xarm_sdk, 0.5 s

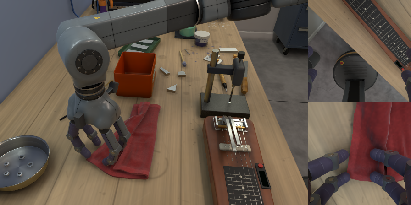R 715 -538 21, 0 0 -100, -46 89 0, 35, tips 22 -27 176, 22 27 175, -22 27 176, -22 -27 176. L 616 -44 275, 0 0 -100, 0 -100 0, 151, tips 22 88 176, 22 -88 176, -22 -88 176, -22 88 176. Camera 885 -134 504, -50 -60 -62, -77 64 1
right.set_servo_cartesian([715.0, -538.4, 21.3, -180.0, -0.2, -152.6])
right.set_gripper_position(194)
right.move_thumb(22.2, -27.0, 175.7)
right.move_index(22.1, 26.8, 175.5)
right.move_middle(-22.1, 27.2, 175.8)
right.move_ring(-22.1, -26.9, 175.7)
left.set_servo_cartesian([615.7, -44.1, 274.8, -180.0, 0.0, 0.0])
left.set_gripper_position(850)
left.move_thumb(22.1, 87.6, 175.9)
left.move_index(22.1, -87.6, 175.9)
left.move_middle(-22.1, -87.6, 175.9)
left.move_ring(-22.1, 87.7, 175.9)

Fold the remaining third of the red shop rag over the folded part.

right.set_servo_cartesian([713.3, -535.9, 20.4, -179.9, -0.1, -152.5])
right.set_gripper_position(151)
right.move_thumb(22.2, -23.0, 175.7)
right.move_index(22.1, 20.7, 176.2)
right.move_middle(-22.1, 22.2, 175.8)
right.move_ring(-22.1, -22.9, 175.7)
left.set_servo_cartesian([615.4, -44.2, 274.9, -180.0, 0.0, 0.0])
